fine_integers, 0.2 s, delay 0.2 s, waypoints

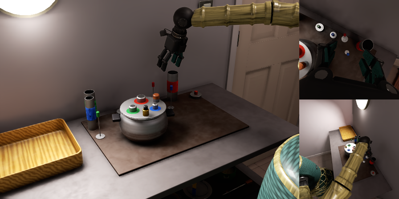R 839 -257 236, 36 -1 -93, -4 -100 -1, 75. Base. Camera -68 653 702, 67 -59 -45, -66 -75 -2
83919,-25739,23572,-30867,633,-5692,7540,0,0,0

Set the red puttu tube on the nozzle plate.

87266,-32491,20601,-30995,1870,-5856,7540,3,0,2
